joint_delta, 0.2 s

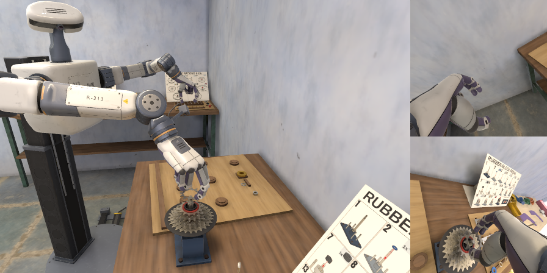R joints 110 52 -117 84 70 -60 65, 675 -376 186, 1 1 -100, 91 -42 0, 36, tips 15 22 124, 23 71 125, 6 74 125, -10 43 56, -22 42 51. L joints 97 79 -83 129 63 -92 77, 467 361 237, 1 -1 -100, -86 -50 -1, 55, tips 15 -12 124, 24 -82 125, 7 -82 125, -10 -40 66, -21 -39 59. Torso joints 681. Base. Camera 814 -871 526, -19 91 -36, 98 20 0

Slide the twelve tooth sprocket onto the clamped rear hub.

R476501498499478520520485t501511497i499496499m500495499r500500500l501499501 L500501500500500500500501t500500500i500500500m500500500r500500500l500499500 B500500500
